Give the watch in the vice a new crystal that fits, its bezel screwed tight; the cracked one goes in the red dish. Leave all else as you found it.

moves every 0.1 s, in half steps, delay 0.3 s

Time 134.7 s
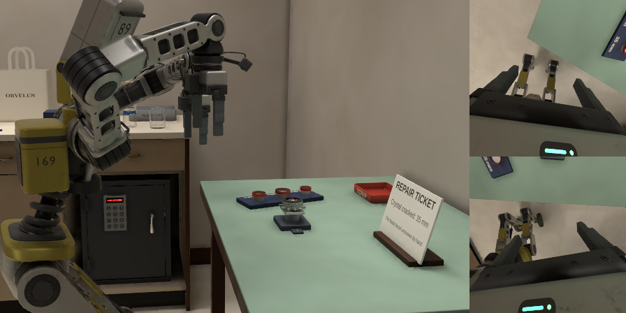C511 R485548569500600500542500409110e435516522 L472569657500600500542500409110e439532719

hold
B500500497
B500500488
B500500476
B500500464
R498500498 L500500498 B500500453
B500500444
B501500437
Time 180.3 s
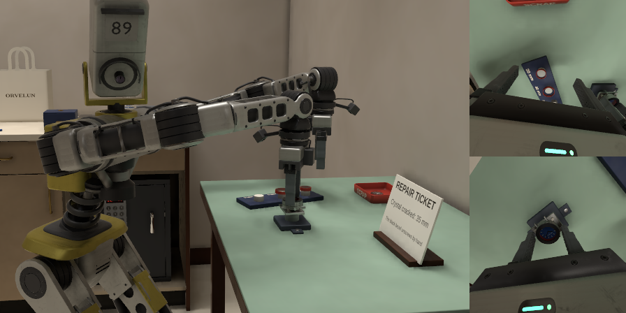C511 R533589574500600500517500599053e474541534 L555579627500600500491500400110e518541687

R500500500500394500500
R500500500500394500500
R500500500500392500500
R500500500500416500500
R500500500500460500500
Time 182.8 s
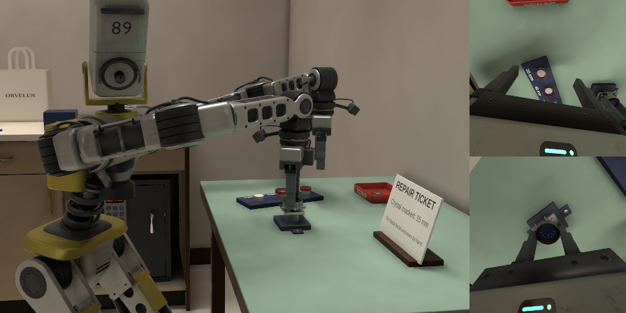C511 R533589574500600500532500595045e473540534 L555579627500600500491500400110e518541687

R500500498500602500500
R500500498500604500500
R500500498500604500500e496482504
R500500498498602500500
R500500498498580500500
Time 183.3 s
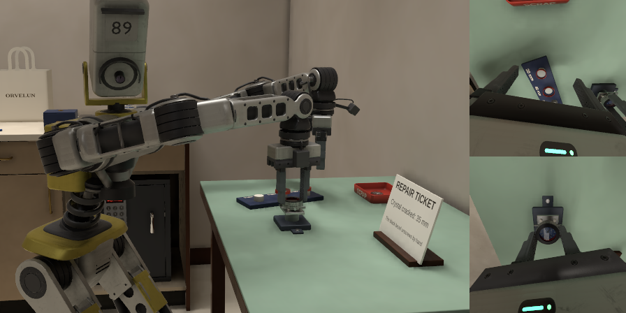C511 R533589574500600500596500528045e473538534 L555579627500600500491500400110e518541687

R500500498500540500500
hold
hold
R500500498498498500510
R500500498498498500508
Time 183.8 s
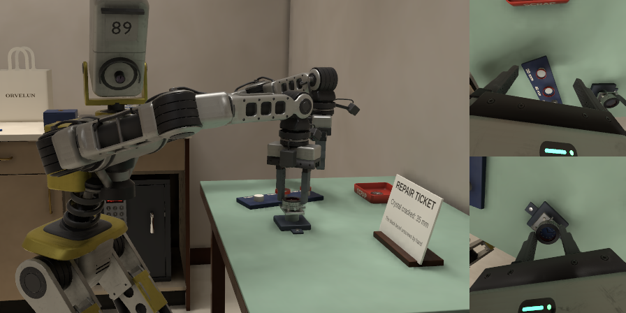C511 R533589574500600500589500455045e472535535 L555579627500600500491500400110e518541687

R500500500500500500500
hold
R500500502500492500500
R500502500500456500500
R500502500500418500500
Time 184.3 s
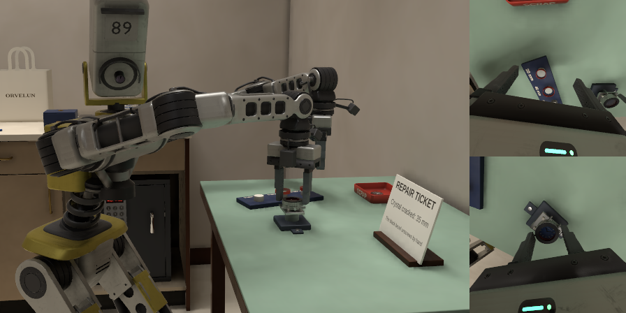C511 R533589574500600500589500454053e472535535 L555579627500600500491500400110e518541687

R500500500500402500500
R500498500500398500500
R500500500500396500500
R500500500500396500500
R500500500500398500500
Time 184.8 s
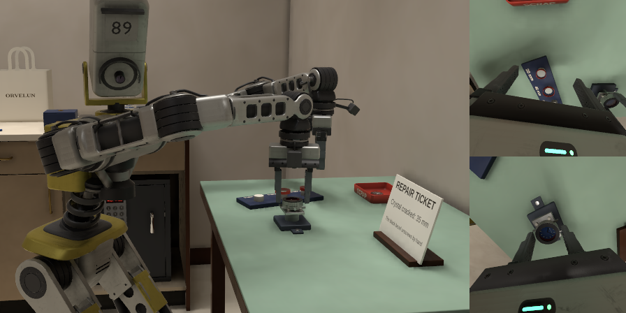C511 R533589574500600500600500503053e473537534 L555579627500600500491500400110e518541687

R500500500500398500500
R500502500500398500500
R500500500500398500500
R500500500500396500500
R500500500500396500500
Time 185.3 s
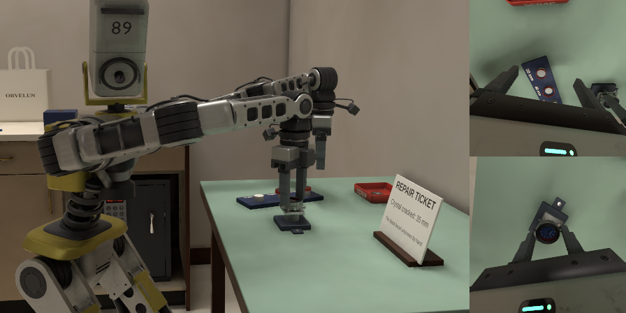C511 R533589574500600500555500584053e473539534 L555579627500600500491500400110e518541687

R500500500500398500500
R500500500500398500500
R500500500500398500500
R500500500500398500500
R500500500500396500500
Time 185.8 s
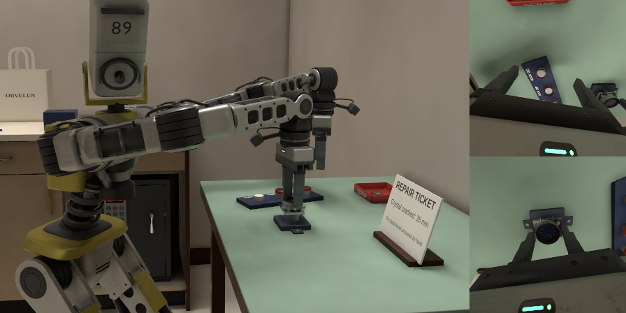C511 R533589574500600500462500593053e474542533 L555579627500600500491500400110e518541687

R500500500500404500500
R500500500500440500500
R500500500500478500500
hold
R500500500500500500460
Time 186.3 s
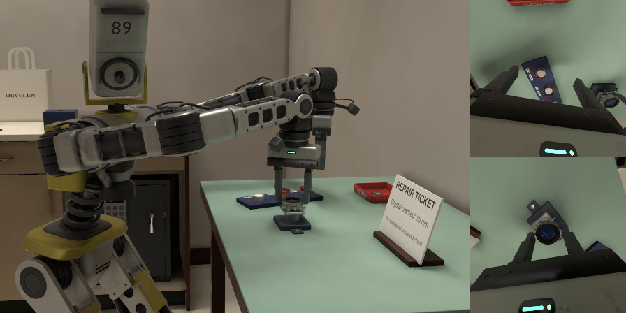C511 R533589574500600500403500524053e474544533 L555579627500600500491500400110e518541687

R500500500500500500460
R500500500500500500460
R500500500500502500490
R500500500500508500490
R500500500500544500490
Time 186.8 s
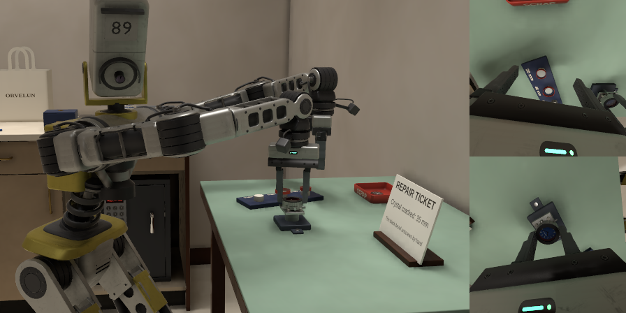C511 R533589574500600500401500514045e474544533 L555579627500600500491500400110e518541687

R500500500500586500500
R500500500500606500500
R500500500500608500500
R500500500500608500500
R500500500500608500500e498488502
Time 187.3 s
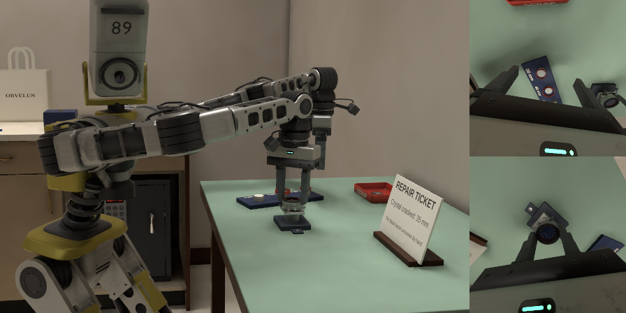C511 R533589574500600500416500554045e474543533 L555579627500600500491500400110e518541687

R500500500500608500500
R500500498500608500500
R500500498500608500500
R500500498500608500500
R500500498500608500500
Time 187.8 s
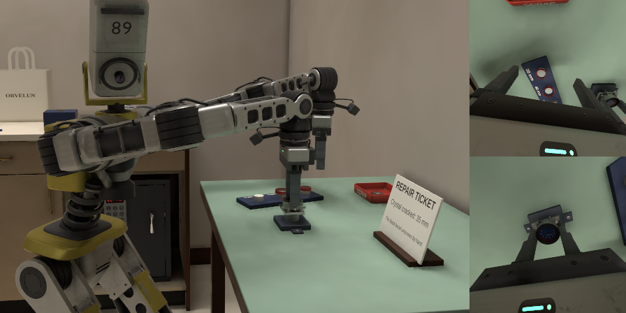C511 R533589574500600500501500600045e474541533 L555579627500600500491500400110e518541687

R500500498500608500500
R500500498500610500500
R500500498500610500500
R500500498500608500500
R500500498500604500500
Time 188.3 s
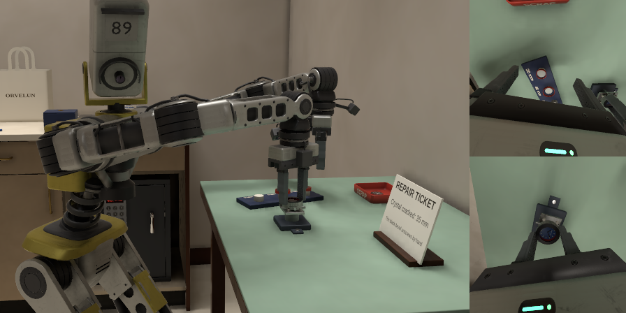C511 R533589574500600500585500552045e473539534 L555579627500600500491500400110e518541687

R500500498500588500500e498482506
R500500498500566500500
R500500498498538500500
hold
R500500500500504500500
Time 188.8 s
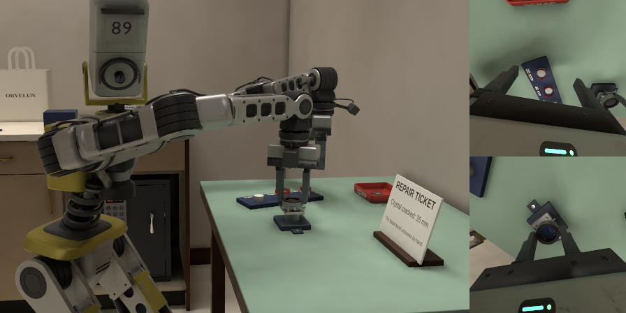C511 R533589574500600500594500466045e472536534 L555579627500600500491500400110e518541687

hold
R500500500500506500500
R500500500500520500500
R502500500500532500500
R502500500500524500500
hold
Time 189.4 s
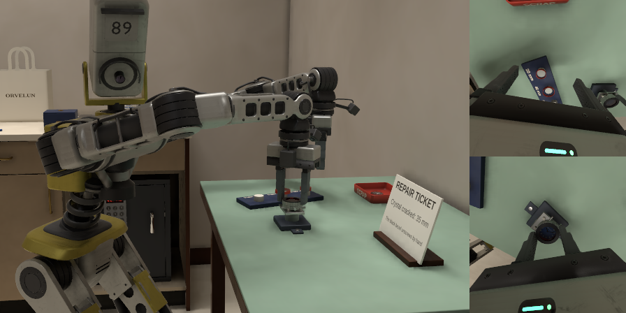C511 R533589574500600500589500455045e472535535 L555579627500600500491500400110e518541687

hold
R500500500500504500512
hold
hold
hold
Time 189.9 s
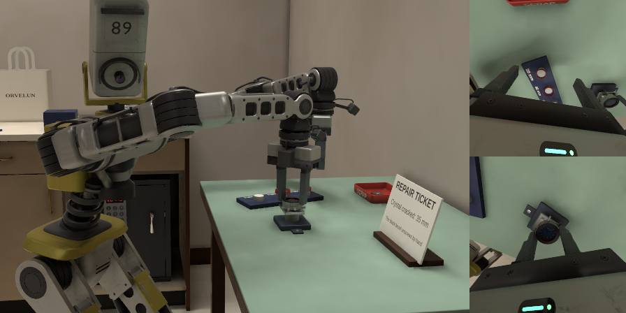C511 R533589574500600500582500443044e472535535 L555579627500600500491500400110e518541687

R500498500
R500484500
R500466498500500500505
R499442486500496500500
R496426470500490500514
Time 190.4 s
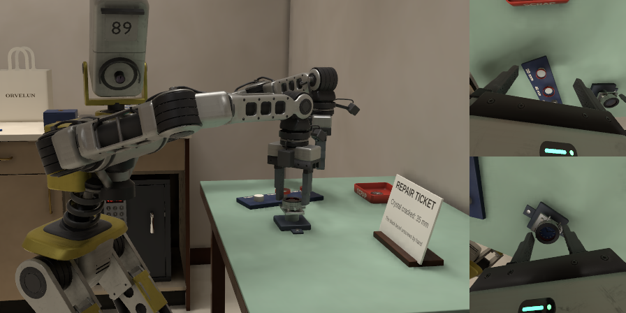C511 R533589574500600500581500442056e472534535 L555579627500600500491500400110e518541687

R492436439500482500500
R489460415500476500515
R488482401500472500500
R486496399500472500514
R486502399500472500500
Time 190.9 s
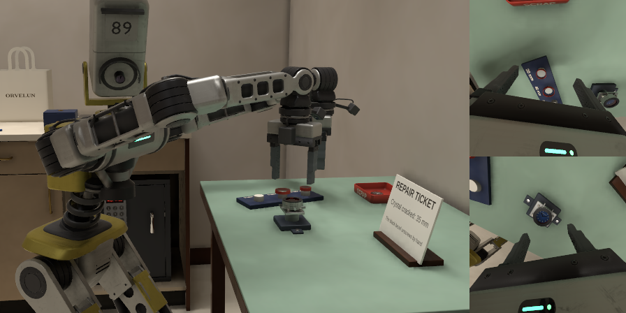C511 R532575567500600500585500448075e469529533 L555579627500600500491500400110e518541687

R488502405500472500505
R490500429500478500500
R495500456498488500500
R497500480498494500500
hold
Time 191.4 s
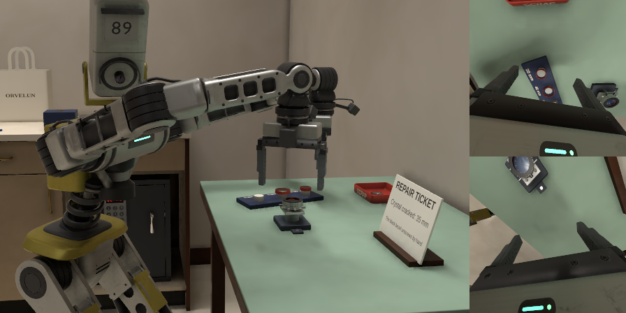C511 R528572540500600500596500472109e461530519 L555579627500600500491500400110e518541687

R500500500
hold
hold
hold
hold
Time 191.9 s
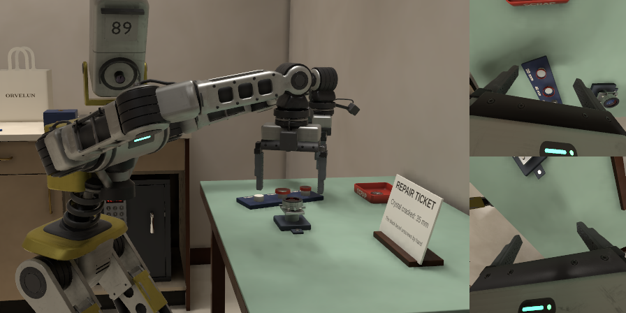C511 R527572534500600500598500478109e459531516 L555579627500600500491500400110e518541687

hold
hold
hold
hold
hold
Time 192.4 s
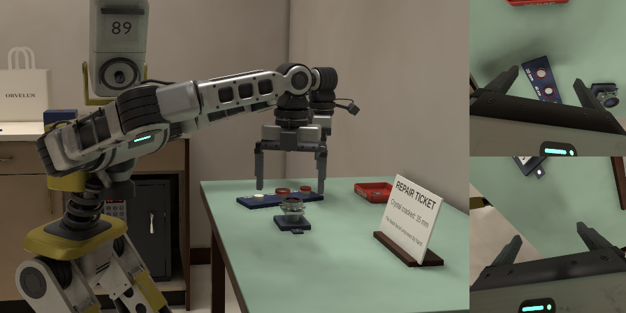C511 R527572534500600500598500478109e459531516 L555579627500600500491500400110e518541687

done
